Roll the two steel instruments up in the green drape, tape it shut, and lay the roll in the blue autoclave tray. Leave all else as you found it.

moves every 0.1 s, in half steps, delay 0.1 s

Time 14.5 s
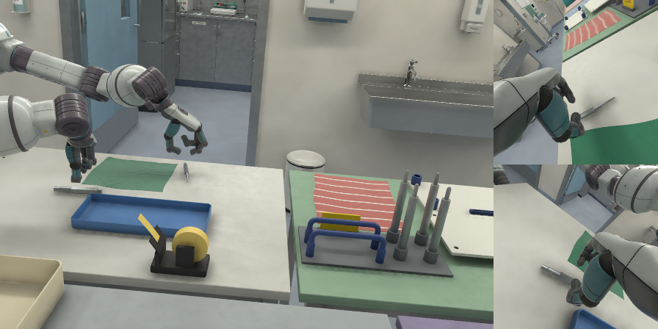C523 R393650552500600500496500600019t524530633i525586635m509554593e291608500 L460649603499600501402500480014t524466633i526418635m508446593e362615687

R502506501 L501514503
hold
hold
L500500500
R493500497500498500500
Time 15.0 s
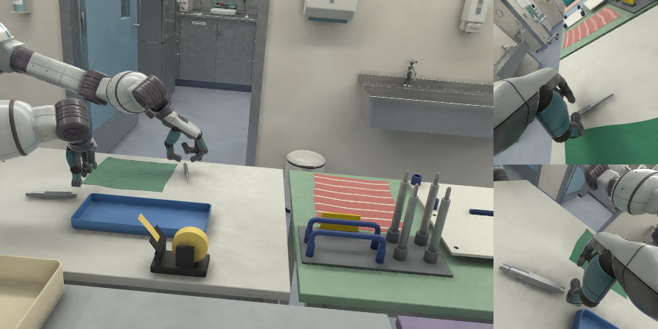C523 R393650552500600500496500600019t524530633i525586635m509554593e291609500 L460650603500600500402500480014t524466633i526418635m508446593e362617688

R464500477500494500500 L504500502
R436500457500490500500e445484470 L506500501500498500500
R423500447500488500500 L504498500
R429498454500488500500 L503498497
R457500474
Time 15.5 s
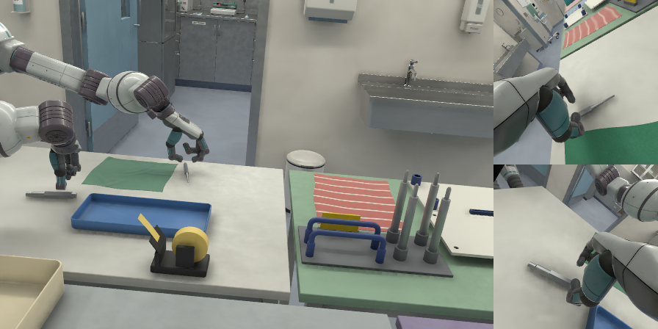C523 R380651543501600500489500599019t524530633i525586635m509554593e278606493 L461650603500600500402500480014t524466633i526418635m508446593e362616686

hold
R502502501501498503500
hold
hold
R498498499
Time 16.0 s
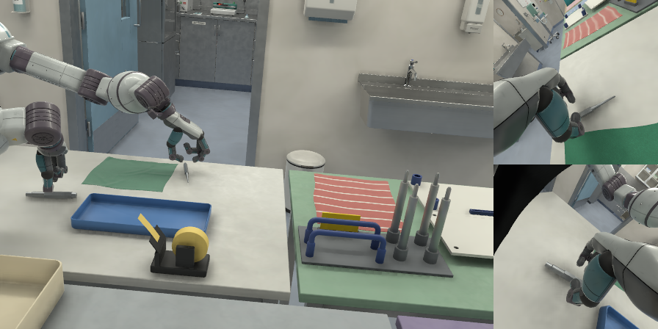C523 R376651541500600500486500599019t524530633i525586635m509554593e277606493 L461651603500600500402500480014t524466633i526418635m508446593e362616686

hold
hold
R500500500
hold
hold
R502520501 L499520502
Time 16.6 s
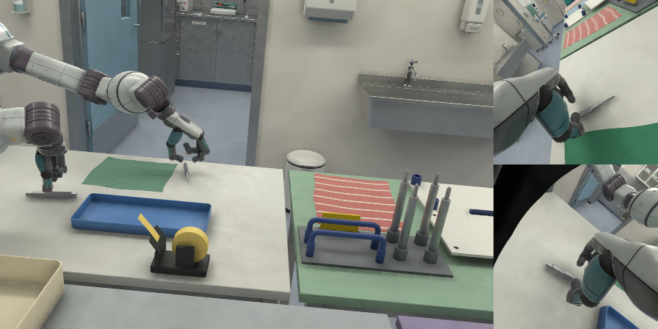C523 R376650541500600500486500599019t524530633i525586635m509554593e277606493 L461651603500600500402500480014t524466633i526418635m508446593e362616686

R505540504500498500500 L499542502
R505548503 L500550500e496520505
R504540500 L502540501
R500528500 L502526501
R497520501 L500520500
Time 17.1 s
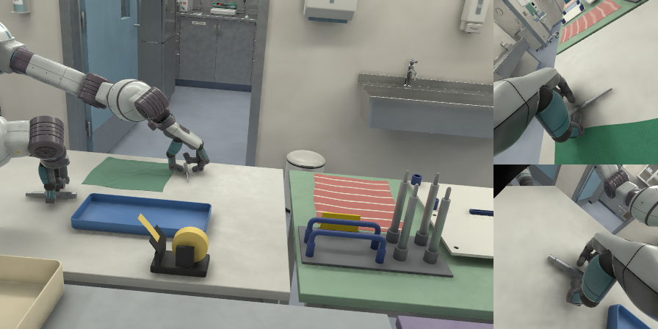C523 R377660541500600500485500599019t524530633i525586635m509554593e277609494 L461660604500600500402500480013t524466633i526418634m508446593e361620687

R500512500 L498516499
hold
Ri500501501 Li500500502
Ri499501502 Lt500501501
Rt500501501i499500502 Lt500500501
R501506498t500505500i500497501 L500510500t500496500i500504501
R501504498i500496501 L500506500
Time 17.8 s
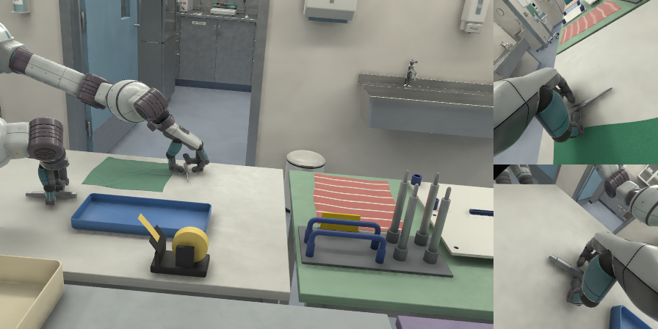C523 R377660542500600500485500599017t524532633i525585635m509554593e277609494 L461660603501600500402501480012t524464633i526419635m508446593e361620687

R503504497 L500506500i500504501
R501502498t500502500i500496501 Lt500498500i501504501
Ri500496501
Rt500501500i500496501 Lt499499500i500504501
R501504498t500502500i500496500 Lt500497500i500504501
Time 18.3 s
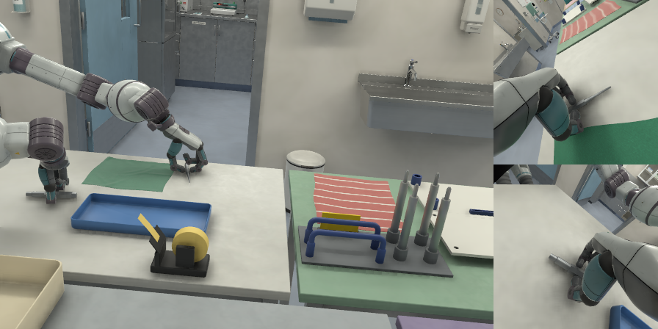C523 R377660542500600500485500599009t524536633i526578635m509554593e277609494 L461660604501600500402501480004t524460633i527426635m508446593e361620687

Rt500503500i500495500 Lt500497500i500504501
Rt500504500 Lt500496500i500504501
Rt500500499i500500501 Lt500500499i500501500
Rt500502498i500499499m500500498 L500506500t500498498i500502499m500500497
R501502498t501504498i501497498m500499496 L500504500t501495497i501503497m500501496
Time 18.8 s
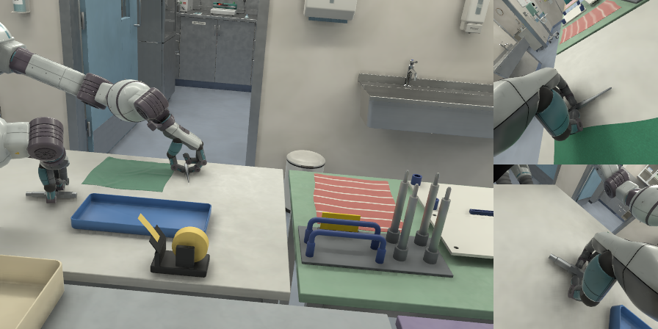C523 R377661541500600500485500599007t524537633i527575635m509554592e277609494 L461660604500600500402500480001t524459633i527429635m509446591e361620687

R501488498i501496498 L500488500t501495498i501503498m500500496
R502470501t501505499i501495499m500500496 L497470501t501494498i501504498m500500496
R510456511m500500496e514484502 L485454513m500500496
R520454524500502500500t501505499m500500496 L471452530m500500496
R532464537498516499500t501506498i501494498m500500496 L453460555500504500500i500505499m500500496e507512585
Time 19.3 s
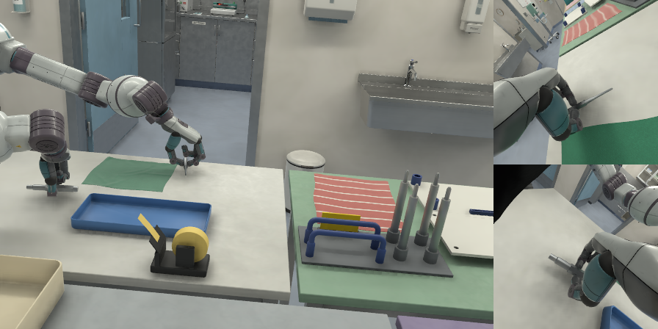C523 R379653543500600500486500599005t524538633i527574635m509554586e280607494 L458652606501600500402501480000t524458633i528429634m509446585e362619692

R539478544498534499500m500500496 L439470571499508502500e504522607
R542492548500546500500 L428478579499510502500m500500496e496530615
R543498551502552501500m500500497 L424484579501512503500e489530610
R542500548501554498500 L424484579501514503500e486524606
R541502545501554498500m500501498 L426486580500512504500t501494498i501505497m500499498e482522602
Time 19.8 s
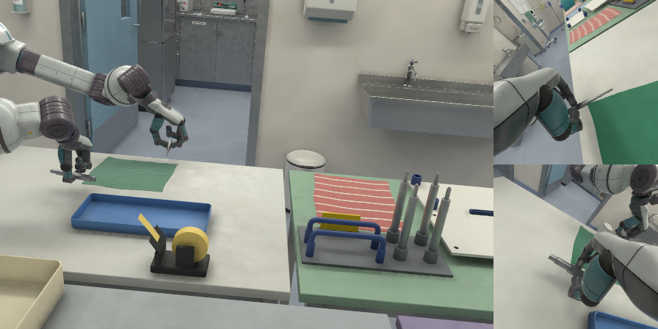C523 R390650556499600499526501596005t524538633i527574635m509554581e282607495 L440646626502600500401502489000t524458633i527429635m509446580e361627722

R541502545501554498500 L425486582500512504500e477518597
R542502548501554498500m500502498 L426486580502512505500e474514596
R540502547499554497500 L426486580502512505500e473510593
R541504545499556497500 L426486580501512503500e468508593
R541504545502556496500 L426484580501512503500e462506593
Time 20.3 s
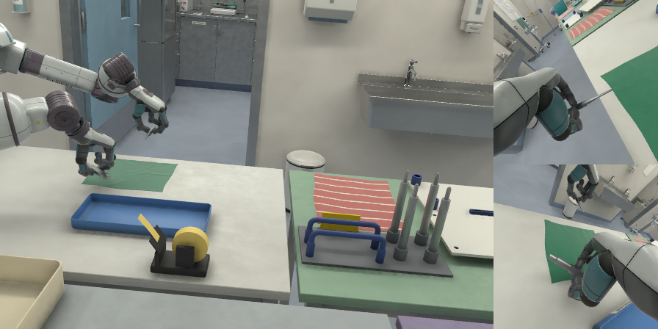C523 R403651569498600500574501568006t524538633i527574635m509556578e286606497 L418641650502600500400502501000t524457633i527429635m509445579e353631748

R540502547502554496500 L430486576500512504500e462502584
R540502547499554497500 L456492548
R542504548499554497500 L484498517501502503500
R544504544499554497500
R544504544498554499500 L501502498
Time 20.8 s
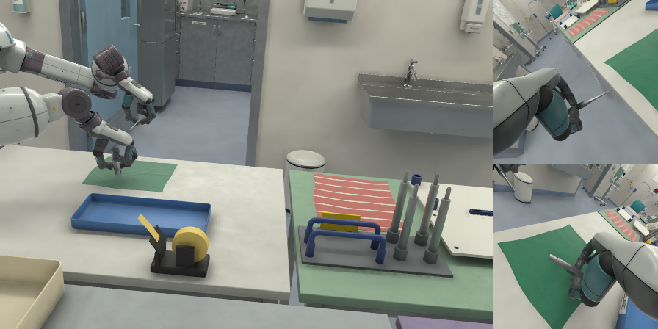C523 R413652580499600501596501529006t524538633i527574635m509556578e297607503 L410640658501600500400501505000t524457633i527429635m509445579e348631760

R540502547498556499500
R538502546497552497500
R524500529497532497500
hold
hold
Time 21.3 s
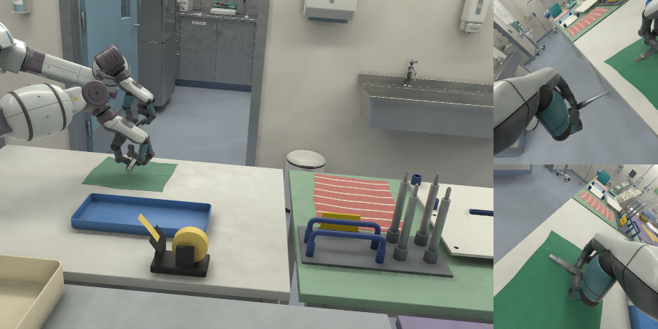C523 R420652589500600500600500495006t524538633i527574635m509556578e309609511 L410640658500600500400500505000t524457633i527429635m509445579e348631760

hold
hold
hold
R502502501 L502500501
R502504501
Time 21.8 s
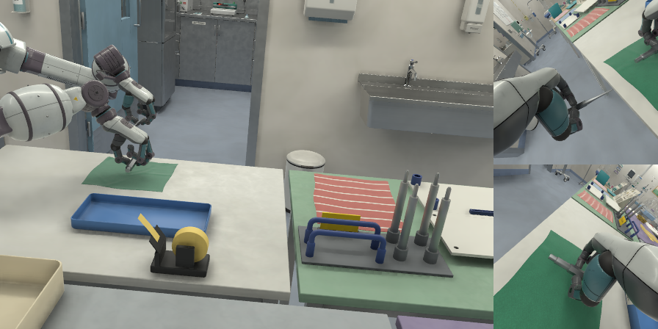C523 R420652589500600500600500495006t524538633i527574635m509556578e309610511 L410640658500600500400500505000t524457633i527429635m509445579e348631760

hold
L499500502
hold
hold
R511512501e508498506
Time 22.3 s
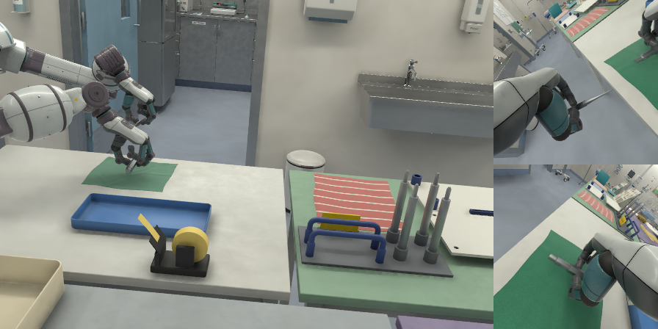C523 R420652589500600500600500495006t524538633i527574635m509556578e309610512 L410640658500600500400500505000t524457633i527429635m509445579e348631760

R522526499e511504509
R518530499
R506526501
R498520499
R498516499
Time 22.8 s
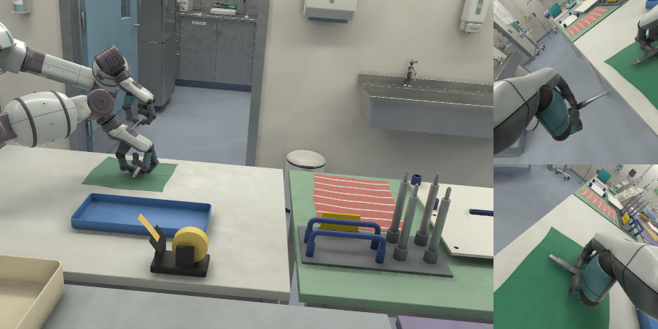C523 R424659589500600500600500495006t524538633i527574635m509556578e310612513 L410640658500600500400500505000t524457633i527429635m509445579e348631760

hold
hold
hold
Ri500496498m500500501
Rt500501499i499501499m500499506
R500500500t500496500i499507500m500501509
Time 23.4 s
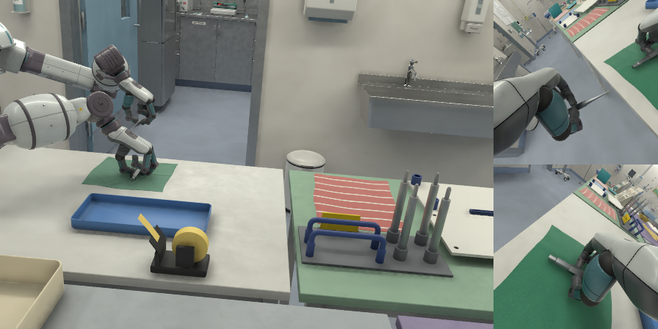C523 R423660589500600500600500495006t524538633i527575635m509556580e310612513 L410640658500600500400500505000t524457633i527429635m509445579e348631760

R500500500t500495500i499509500m500499511
Rt500495501i499509501m500499509
R500496500i499507501
R498478499t500499500
R495460496i500501500 L502500492t501495498i501506497
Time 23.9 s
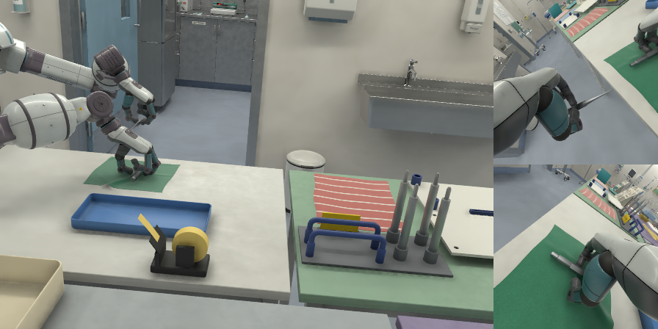C523 R423658589500600500600500495017t524533634i525586635m509554593e310612513 L410640658500600500400500505000t524457633i527429635m509445579e348631760

R485456480i500498500 L498504453
R472462461e468476470 L495510410
R458472439e446476455 L494514385
R448476426e434480452 L494514383
R445476424e426480451 L495514387500498500500
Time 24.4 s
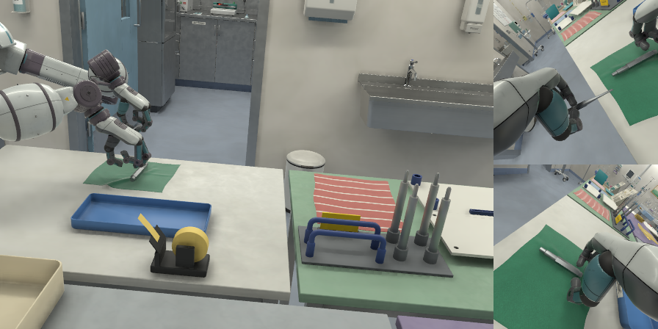C523 R415649577501600499600499495016t524533633i525584635m509554593e299606504 L409643636500600500400500505000t524457633i527430635m509445579e355633741

R443476428 L494512389
R444478426501498503500 L495514387e519496401
R445478424 L495516387e517486406
R445478424 L495514396e522460424
R448480430 L493516409e524440443
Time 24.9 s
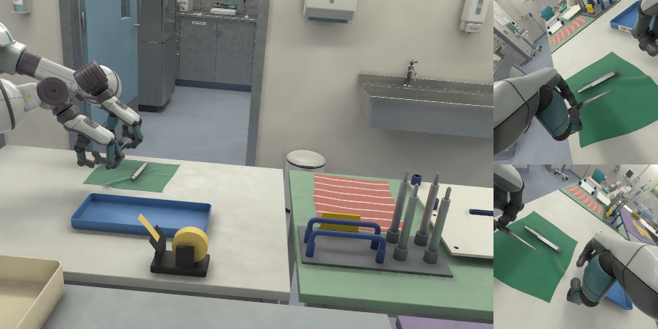C523 R400643557500600500600500496016t524533633i525584635m509554593e278601493 L408647606499600501400499505000t524457633i527430635m509445579e360629716

R467486456 L498528437e514462465
L500540467e500498480
L501548489e494520495
L503544499e494522504
L501536503
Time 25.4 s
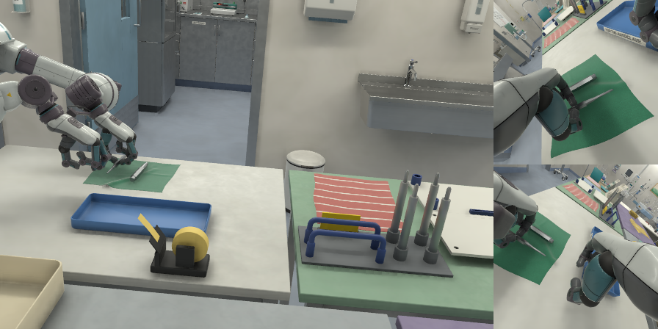C523 R396641551500600500600500496016t524533633i525584635m509554593e272599490 L407657597500600500400500505000t524457633i527430635m509445579e361627710

R498498499 L499524502
L500512500
hold
hold
hold
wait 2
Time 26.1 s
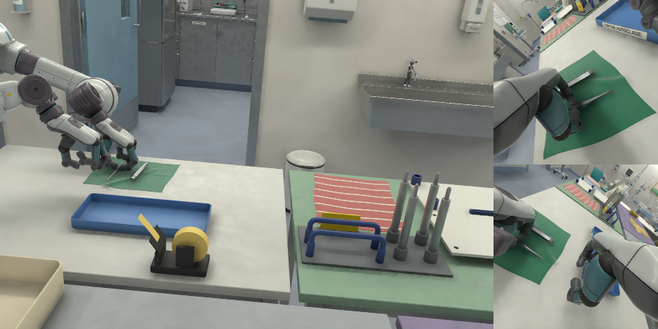C523 R395641551500600500600500496016t524533633i525584635m509554593e272599490 L407660597500600500400500505000t524457633i527430635m509445579e361629711

R501500498
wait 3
Rt500499501i499501502
Rt501493509i498510511
Rt500476519i496527518
Rt501463518i497536515
Rt500468510i499531505
Rt498479500i501514499
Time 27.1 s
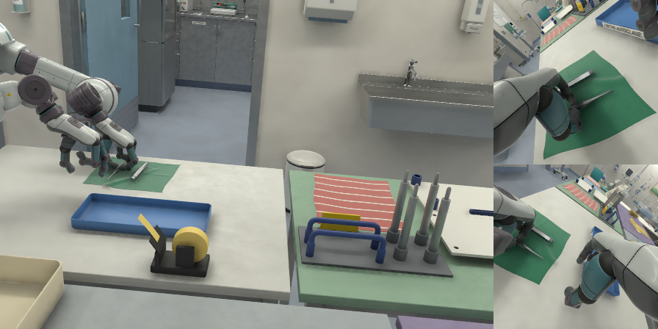C523 R395641551500600500600500496064t525502654i521619655m509554593e272599490 L407660597500600500400500505000t524457633i527430635m509445579e361629711

Rt497489498i501506498
Rt497494498i500503499
hold
Li501505498
Lt500497499i500502499
